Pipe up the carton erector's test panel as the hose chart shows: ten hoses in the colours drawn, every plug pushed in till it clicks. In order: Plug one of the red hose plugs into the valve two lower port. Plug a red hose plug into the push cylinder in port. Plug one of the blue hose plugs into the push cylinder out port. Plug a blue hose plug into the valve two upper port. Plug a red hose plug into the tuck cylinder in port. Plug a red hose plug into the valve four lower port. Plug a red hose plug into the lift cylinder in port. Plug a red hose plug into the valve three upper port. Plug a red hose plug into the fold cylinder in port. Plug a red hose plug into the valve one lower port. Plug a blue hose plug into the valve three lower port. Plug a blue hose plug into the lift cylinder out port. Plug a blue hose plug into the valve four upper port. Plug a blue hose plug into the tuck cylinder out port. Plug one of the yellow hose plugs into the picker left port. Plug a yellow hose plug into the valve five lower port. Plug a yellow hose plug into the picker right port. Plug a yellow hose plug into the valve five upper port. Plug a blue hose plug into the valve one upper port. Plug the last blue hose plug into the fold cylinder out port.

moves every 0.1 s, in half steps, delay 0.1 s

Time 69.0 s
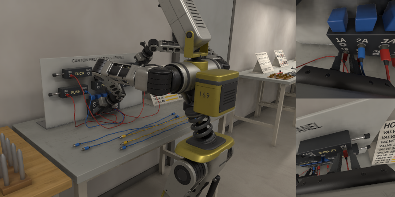C516 R479563646448570549568500573024e580530622 L425624591432566531564534568024e453547515

R524476476 L550486460
R539466465500504500500 L565478446
R548466460500510500500 L574478440
R554482463500518500500 L576478437500496500500
R555500469500524500500 L572476436500490498500
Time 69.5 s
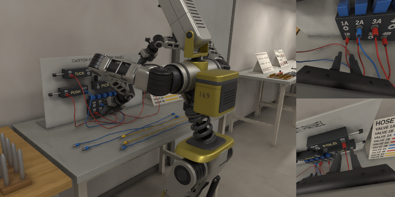C516 R489556638450570551572500569027e586527622 L441619578432566531565534568024e450541511

R552522477498526500500 L556482439502478496500
R548538482498526498500e510498499 L539488441504468496500
R543548490500528498500 L525492442506464497500
R539550493500528500500 L513494441506464497500
R539554493498526500500 L501496440506464497500
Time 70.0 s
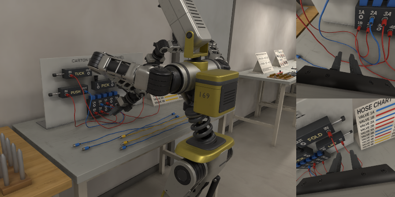C516 R502565633465570562587500549027e590526622 L453615562428567517547529583024e450539510

R539554495500526500500 L495500441506464497500
R537554495500528498500 L487502441506464499500
R537554493500528498500 L481504440506466499500
R537554493500526500500e488514503 L479504442508466499500
R537554493500526500500e491514505 L479504442508464499500
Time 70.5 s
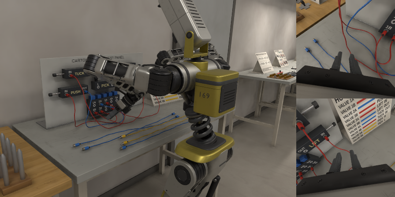C516 R513580632482570569597500525027e588531623 L450616545427569497517522596024e446541504

R537552493498526500500e489520505 L479504442506464501500
R537554493498526500500e489524505 L479504444506466501500
R539554493500526498500e484522503 L479504444508466501500
R537554493500526498500 L479504442508466501500
R537552493500528500500 L479504442506466501500
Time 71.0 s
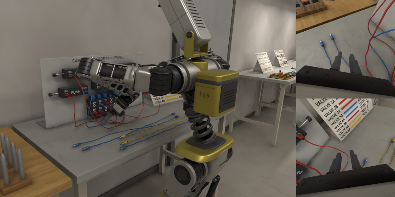C516 R523595630500570571600500500027e585537624 L444617529431570479484514598024e442543494

R539554493500528500500 L481504442506464503500
R539554493500526500500 L481506442508464503500
R537554493500526500500 L479508444508466503500
R537552493500526500500e494526501 L479512444506466505500
R537552493498526500500e492524499 L481514444506466505500
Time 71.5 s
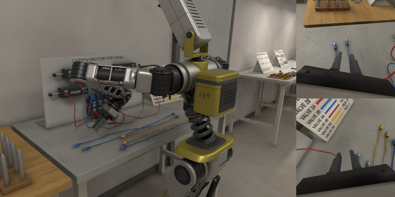C516 R533610628518570569597500474027e582546625 L439618513440570462452507588024e439546481

R537552493498526500500 L483516446506466505500
R537552493500526500500 L483520448506466505500
R533546495500520500500 L482522450504472504500
R525536494500510500500 L486522457504480502500
R514518497500504500500 L492512475502490502500
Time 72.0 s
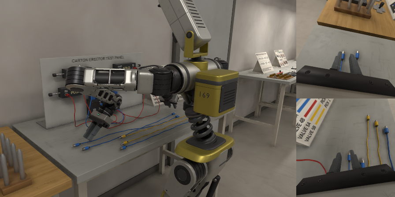C516 R543623627532571563589500454027e582553625 L434624499451570449429501570024e438549470

L497502492
R500500500 L500500500500500500500
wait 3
R498500500
hold
hold
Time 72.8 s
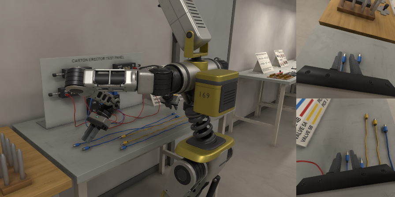C516 R544625626533571563588500453027e582555625 L433625497452570448426500568024e438550467

hold
R500520502500498500500 L500520500500502500500
R500540502 L500540500500504500500
R500542500500498500500 L500544502e500518518
R498534500 L500534502e500510518
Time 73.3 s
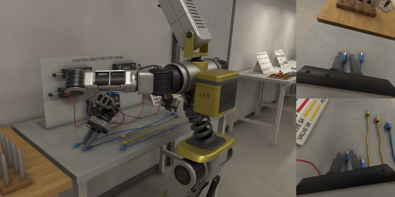C516 R544630627532571563589500454027e581557625 L433630497451570449428500569024e438552468

R498518500 L502518500
R500506500
hold
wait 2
R500500500500500500473 L500500500500500500476
hold
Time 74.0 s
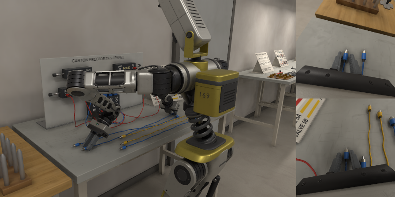C516 R544634627532571563589500455027e580560624 L433634497451570449428500569024e438553471

hold
hold
hold
hold
R494478495498494498500e498482502 L505476507500508500500
R489456489498486498500e502468504 L511450515500520500500
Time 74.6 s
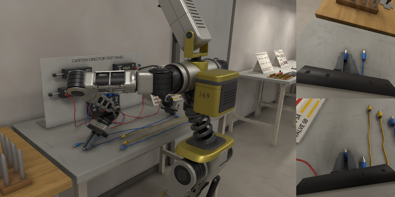C516 R544633627532571563589500455013e580560624 L434633497450570449428500570012e438553471

R487450487496478496500 L510446525500528500500
R485452489493474493500 L509454533500534500500
R481454488493472493500 L508460541500536500500
R481456486491470493500 L506466545498538500500
R481456486491472493500 L505472551498538500500
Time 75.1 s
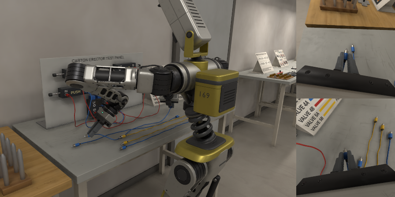C516 R539620623520573565597493477013e582551625 L436620506438571466452500588012e438546471

R479458488488472495500 L505478553500536500500
R479460488487472493500e512466499 L505482555502536500500
R479458486489472493500 L505482557500538500500
R477458486489472493500 L503482556500538500500
R477460486489472491500 L503484555500538500500
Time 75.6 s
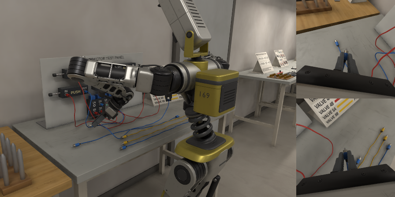C516 R533608619508579561599486506013e585543625 L438614521430570490487501599012e438541476

R475458486489472489500 L505484557502538500500
R475458484491472489500 L505486557502538500500
R475458484493472489500 L505484557500538500500
R471460485495472489500 L505484555500536500500
R467462489497472492500e487470493 L509486555500536500500
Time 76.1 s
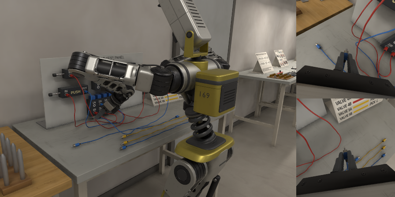C516 R527596615500584554591478534013e586536624 L439610536431570516523500597012e439536477

R465464489501470492500 L511490555500538500500
R461468492503470492500 L515492556500538500500
R456474494505470492500 L517494556502538500500
R454480498507470495500 L523496556502538500500
R450486501508472499500 L531500559500536500500e506490525
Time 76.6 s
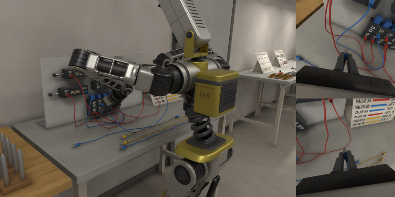C516 R516588612492583555576470558013e580530622 L443607552440570540556500583012e440534478

R437494506510474503500 L544508572500526500500
R427500511514476505500 L555516583500512498500
R416506517515484509500 L558522588500504498500
R410508518515490515500e445508487 L552526589
R407506524514492517500e447508485 L526532591
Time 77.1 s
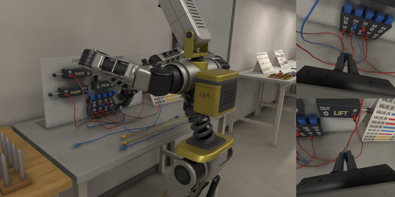C516 R496587615477576561565465568013e570530620 L456611574448570548568500573012e444535496

R409506530513492515500e451514486 L496536592
R414506536509494511500e457514486 L464540585
R424504543505496509500 L443540575
R440502543504498504500 L440534559
R459500536502500502500 L448524543
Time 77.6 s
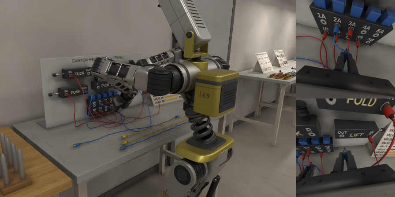C516 R473588625466567566564466568013e557533616 L450622597448571548568500573012e452545513

R478500520 L468512523
R493500507 L489504507
hold
hold
L498502500
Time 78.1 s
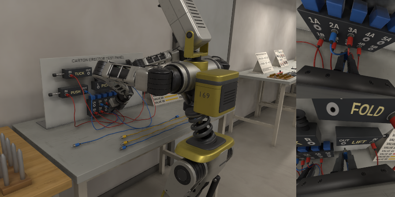C516 R469588628465566566565466568013e554535615 L444624601448570549568500573012e453549516

hold
L498502502
L498502502
hold
hold
R491500507500498500500 L489500509500502500500
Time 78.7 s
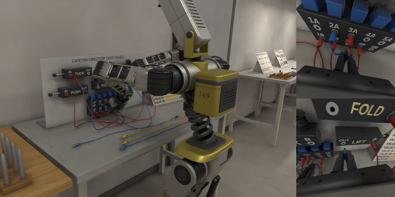C516 R469588628465567566565466568013e554535615 L444624601448570549568500573012e453549516

R480500516 L480500518
R478502518 L478500520
R480502518 L480500520502500502500
R480500518 L478498520
R478500522500498500500 L474500524
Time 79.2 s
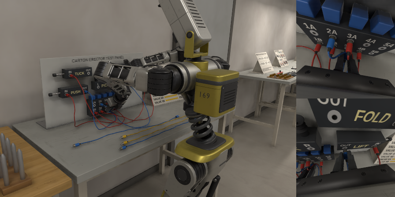C516 R465588631465567566564466569013e552536614 L441624605448570549569500572013e454550517

R480500520 L476500522
hold
L478498518504502502500
hold
hold
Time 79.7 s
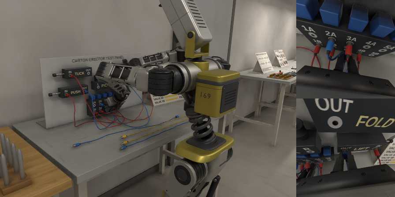C516 R464588633466568565563466569013e551537613 L440624605449571548569501572012e455551518

hold
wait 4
L476498522
hold
L476498524
hold
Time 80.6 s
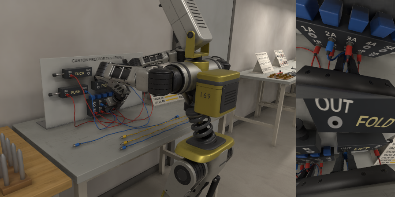C516 R464588633466568565563466569013e551537614 L440624605449571548569501572012e455551518

L476498522
hold
R489502513 L478498520
R495502506e502492500 L489498509
R502502498 L502498498
R504500496 L505498494
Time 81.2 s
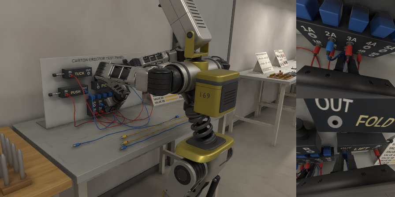C516 R464588633465567565564466569013e551536614 L440624606449570549569500572012e455551518

hold
hold
hold
R504500496500502500511
hold
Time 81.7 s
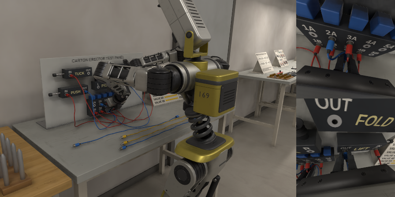C516 R464589633464567565564466569015e552536614 L440624605448569550569500572012e454550517

R502500498
hold
L498498502
hold
hold
L511498489502500498500
